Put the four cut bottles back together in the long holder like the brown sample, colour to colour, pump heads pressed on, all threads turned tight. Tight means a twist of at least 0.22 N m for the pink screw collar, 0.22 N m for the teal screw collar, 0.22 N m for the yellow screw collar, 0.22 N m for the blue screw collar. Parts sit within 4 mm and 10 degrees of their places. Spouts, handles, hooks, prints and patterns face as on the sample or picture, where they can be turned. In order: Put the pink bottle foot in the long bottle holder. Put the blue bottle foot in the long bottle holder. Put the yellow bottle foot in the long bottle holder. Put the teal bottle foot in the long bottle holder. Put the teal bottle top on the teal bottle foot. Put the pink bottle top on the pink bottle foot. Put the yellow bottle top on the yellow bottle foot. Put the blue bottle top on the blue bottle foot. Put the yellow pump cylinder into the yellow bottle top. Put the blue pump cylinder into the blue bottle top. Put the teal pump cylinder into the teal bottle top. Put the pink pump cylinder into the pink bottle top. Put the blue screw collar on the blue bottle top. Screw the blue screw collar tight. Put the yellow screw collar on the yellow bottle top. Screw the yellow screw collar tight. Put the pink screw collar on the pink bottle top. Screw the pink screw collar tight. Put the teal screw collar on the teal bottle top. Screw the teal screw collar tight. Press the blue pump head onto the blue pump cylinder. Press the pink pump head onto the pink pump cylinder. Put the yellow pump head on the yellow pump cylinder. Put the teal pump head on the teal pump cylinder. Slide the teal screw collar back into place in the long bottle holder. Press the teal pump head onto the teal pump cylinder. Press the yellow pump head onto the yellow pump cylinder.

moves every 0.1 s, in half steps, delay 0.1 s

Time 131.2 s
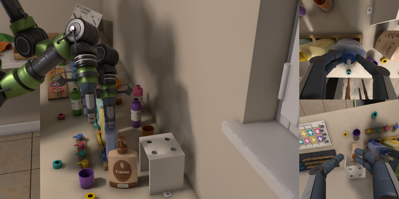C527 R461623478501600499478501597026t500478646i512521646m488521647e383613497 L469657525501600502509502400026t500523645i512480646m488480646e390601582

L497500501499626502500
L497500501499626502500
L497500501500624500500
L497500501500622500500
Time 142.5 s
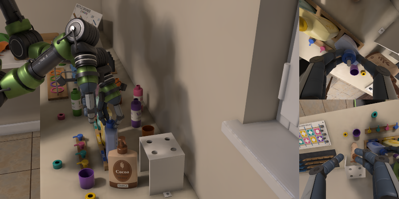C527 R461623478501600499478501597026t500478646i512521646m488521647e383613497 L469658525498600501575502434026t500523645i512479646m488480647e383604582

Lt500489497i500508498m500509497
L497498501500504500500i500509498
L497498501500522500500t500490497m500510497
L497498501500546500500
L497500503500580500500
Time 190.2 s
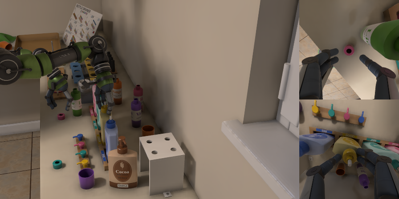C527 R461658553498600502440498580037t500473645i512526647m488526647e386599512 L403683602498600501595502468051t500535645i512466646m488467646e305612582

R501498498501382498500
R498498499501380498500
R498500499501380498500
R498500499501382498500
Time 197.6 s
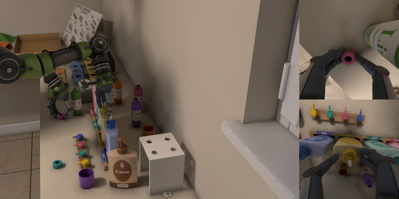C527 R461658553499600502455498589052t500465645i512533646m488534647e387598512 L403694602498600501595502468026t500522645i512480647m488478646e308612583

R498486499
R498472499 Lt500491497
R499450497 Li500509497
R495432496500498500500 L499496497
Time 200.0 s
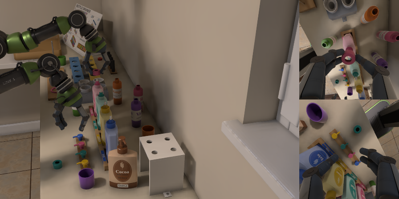C527 R433662523498600500402498522052t500465645i512534646m488534647e346613478 L445644610497600500600503495025t500522645i512480647m488478646e347608593

R478518479500484500500 L497504497
R478518479500484500500
R478520479500482500500
R480520480501482498500
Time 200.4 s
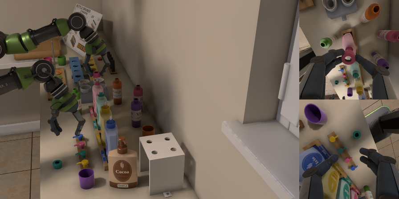C527 R430665520498600500401498512052t500465645i512534646m488534647e341612475 L445645610498600500600502495025t500522645i512480647m488478646e347608592

R478520479500482500500
R478520479500482500500
R478520479500482500500
R479520482500484500500
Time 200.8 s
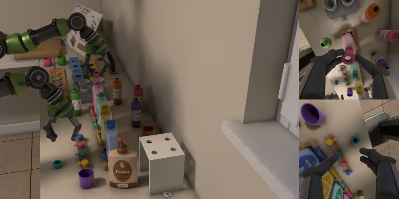C527 R426669516498600500400498501052t500465645i512534646m488534647e336611472 L445645610498600500600502495025t500522645i512480647m488478646e346608592

R479520482500484500500
R479522482500484500500
R479522482500482500500
R479522482501482498500
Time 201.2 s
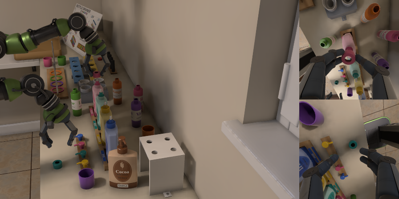C527 R423673513498600500400498491052t500465645i512534646m488534647e331610471 L445645610498600500600502495025t500522645i512480647m488478646e347608592

R480524484501482498500
R481526489500484500500
R487528495500488500500
R490530503500492500500
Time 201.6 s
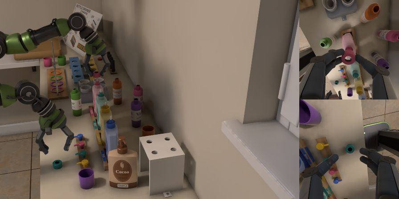C527 R420676511498600500402498483052t500465645i512534646m488534647e328610470 L445645610498600501600502495025t500522645i512480647m488478646e347608592

R495532509
R496530511
R496520509
hold
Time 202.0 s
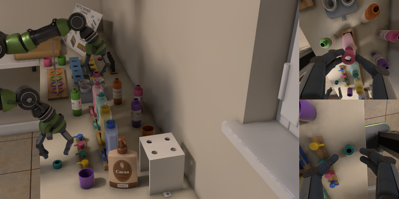C527 R420682513498600499402498480052t500465645i512534646m488534647e329610469 L445645610498600501600502495025t500522645i512480647m488478646e347608593

R497502501 L496498499
hold
hold
L498508499
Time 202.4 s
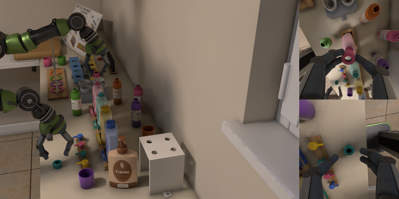C527 R420683513498600499402498480052t500465645i512534646m488534647e329610469 L445645610498600501600502495025t500522645i512480647m488478646e346608592

L498518499502500501500
L498532499
L498536499503500503500
L498534499
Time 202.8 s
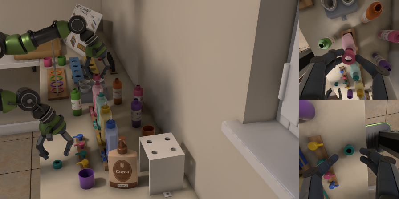C527 R420683513498600499402498480052t500465645i512534646m488534647e329610469 L445649610497600501600503495025t500522645i512480647m488478646e346608592

L498526499
L498520499
L498518499
L496518499
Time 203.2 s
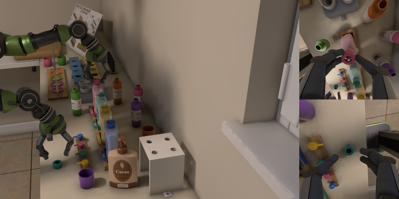C527 R420683513498600499402498480052t500465645i512534646m488534647e329610469 L445653610496600502600504495025t500522645i512480647m488478646e346608592

L498516499
L498516499
L498514499
hold
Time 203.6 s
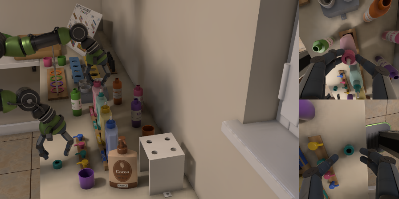C527 R420683513498600499402498480052t500465645i512534646m488534647e329610469 L445656610496600502600504495025t500522645i512480647m488478646e345608592

L498504499
hold
hold
L498500499501522498500m500509497
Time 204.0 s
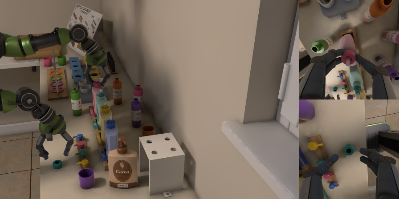C527 R420683513498600500402498480052t500465645i512534646m488534647e329610469 L445657610496600502600504495025t500522645i512480647m488478646e345608592

L498500499500546500500
L497500501500578500500t500490497i500509497
L496500499500600500500
L498502499498614499500
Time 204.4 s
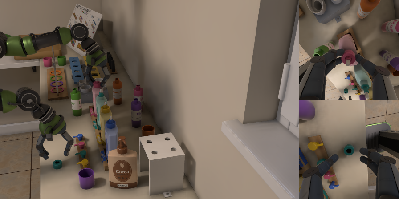C527 R420683513498600500402498480052t500465645i512534646m488534647e329610469 L445657610497600504591504459025t500522645i512480647m488479646e347608594

L498502499498620499500
L498500499498620499500
L498500499500620500500
L498500499500620500500
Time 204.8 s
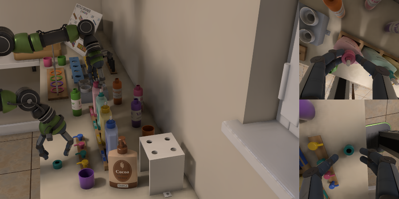C527 R420683513498600500402498480052t500465645i512534646m488534647e329610469 L445657610500600504543504410025t500522645i512481646m488479646e355604598

L498500499499618502500
L498500499499604502500
L498500499499582502500
L496500499500550500500
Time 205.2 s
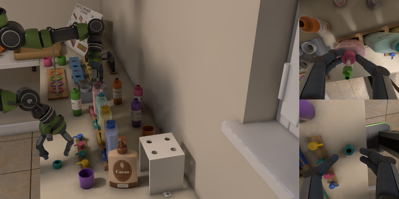C527 R420683513498600499402498480052t500465645i512534646m488534647e329610469 L445657610503600503481504402025t500522645i512481646m488479646e364599600

L496500499500524500500
hold
hold
hold
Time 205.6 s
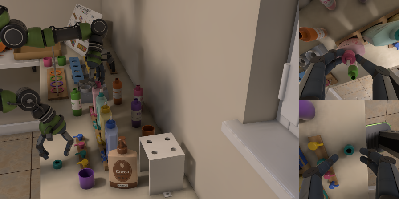C527 R420683513498600499402498480052t500465645i512534646m488534647e329610469 L445657609503600503471503404025t500522645i512480647m488479646e365599600

L500500500t500492498i500507498m500506498
Lt500497499i500502499m500502499
Lt500501500i500499500m500499500
Lt500502500i500498500m500498500
Lt500503500i500497500m500497500
Lt500503500i500497500m500497500
hold
Li500497500m500499500
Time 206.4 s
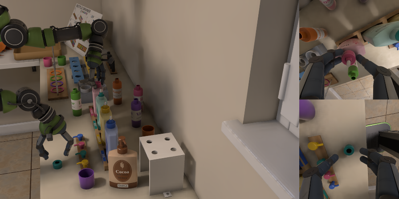C527 R420683513498600499402498480052t500465645i512534646m488534647e329610469 L445657610503600503471503404034t500526645i512476647m488474646e366598600

L496498499500496500500t500501500i500497500
L496498499500478500500
L496498499500454500500
L497498501499422502500m500499501
L497498501499398502500
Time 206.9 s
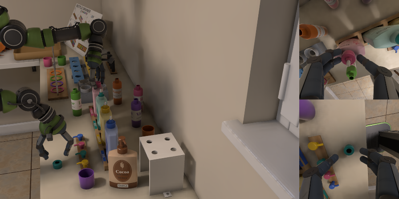C527 R420683513498600499402498480052t500465645i512534646m488534647e329610469 L445657609502600503487504401036t500527645i512474647m488474646e362600600

L497498501500382500500
L498498499498376499500
L499500497498376499500
L499498497498376499500
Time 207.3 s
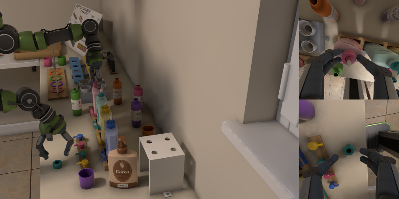C527 R420683513498600499402498480052t500465645i512534646m488534647e329610469 L445657610499600504544504410037t500527645i512473647m488473647e355604598

L498500499499376497500
L498498499499378497500
L498498499499394497500
L501498498499416497500
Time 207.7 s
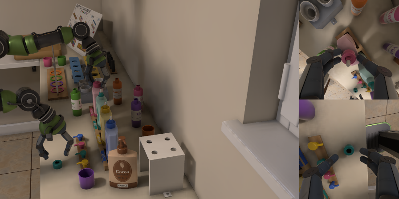C527 R420683513498600499402498480052t500465645i512534646m488534647e329610469 L445657610497600501593503463037t500527645i512473647m488473647e347608594

L501498498501448498500
hold
hold
L496500499500498500500
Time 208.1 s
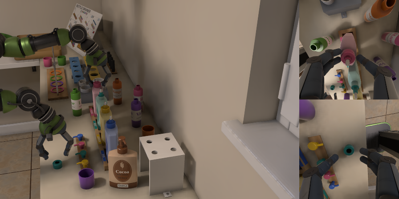C527 R420683513498600499402498480052t500465645i512534646m488534647e329610469 L445657610498600500600502501037t500527645i512473647m488473647e344609592

hold
hold
L498498499t500496500i500504500m500505500
Li500505500m500506500
Lt500496500i500505500m500506500
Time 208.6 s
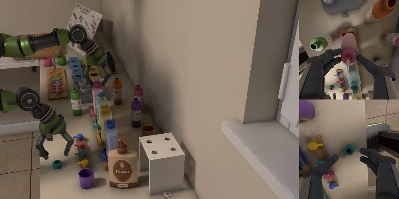C527 R420683513498600499402498480052t500465645i512534646m488534647e329610469 L445657610498600500600502502033t500525645i512475647m488475647e344609592

Lt500496500i500505500m500506500
Lt500501500i500501500m500506500
Lt500497499i500503499m500503499
Lt500492498i500506498m500505498
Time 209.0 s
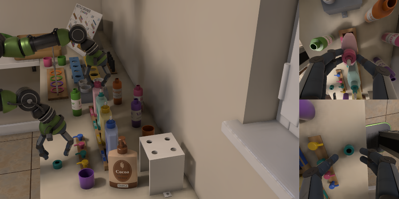C527 R420683513498600499402498480052t500465645i512534646m488534647e329610469 L445657610498600500600502502028t500524646i512478647m488480647e344609592

Lt500491497
hold
Lt500492498i500506499m500506498
L497498501500504500500i500506498
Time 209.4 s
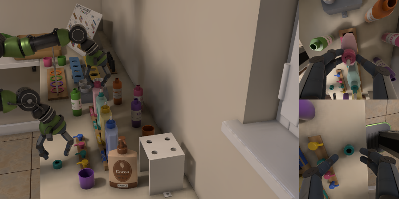C527 R420683513498600499402498480052t500465645i512534646m488534647e329610469 L445657610498600500600502502026t500522645i512478647m488480647e344609592

L497498501500522500500
L497498501500546500500
L496498499500576500500
L496498499500598500500
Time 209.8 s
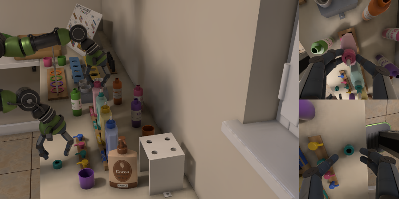C527 R420683513498600500402498480052t500465645i512534646m488534647e329610469 L445657610498600500599503486026t500522645i512479646m488480647e345608592

L498500499500614500500
L500498500498620499500
L500498500498620499500
L498498499498620499500t500492497i500507498m500507497
